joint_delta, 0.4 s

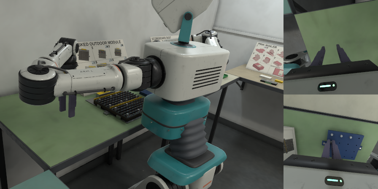R joints 110 51 -120 102 -80 74 -51, 462 -274 35, 0 0 -100, -99 -14 0, 8. L joints 82 90 -74 133 96 -96 -38, 300 360 91, 0 0 -100, 99 14 0, 50. Torso joints 287. Base. Camera -501 755 551, 66 -65 -38, -66 -74 13

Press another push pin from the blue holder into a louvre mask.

R532492524524525537530492 L500500500500500501499500 B500500500
